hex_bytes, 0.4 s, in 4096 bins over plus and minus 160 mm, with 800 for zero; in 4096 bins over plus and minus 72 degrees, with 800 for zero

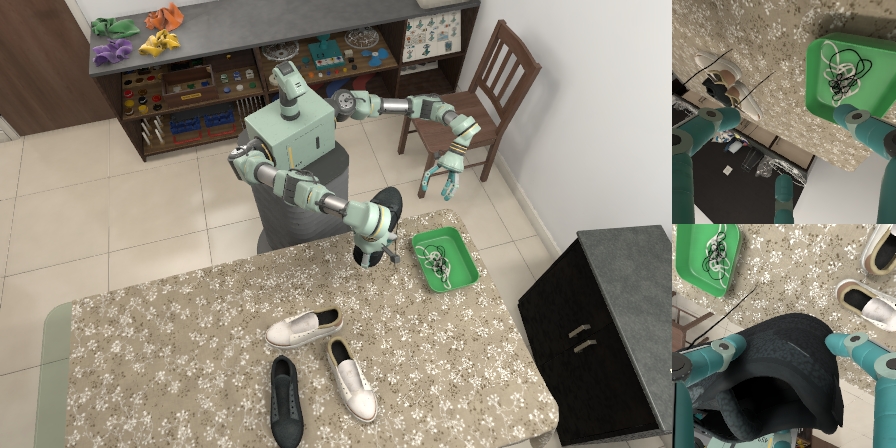R 86 1100 593, 6 97 22, -97 10 -20, 87, tips 0 -46 146, 42 25 146, -53 29 146. L 355 1274 911, -35 70 -62, 53 70 49, 88, tips 0 57 147, 44 -26 147, -42 -24 147. Base. Camera 1564, -1 85 52, 100 1 0

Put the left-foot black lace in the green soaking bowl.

8008008008008008007DA8008008008008008008008008009B75F8BD08CD77C7F99B480076B80075985C80189F859801800800800
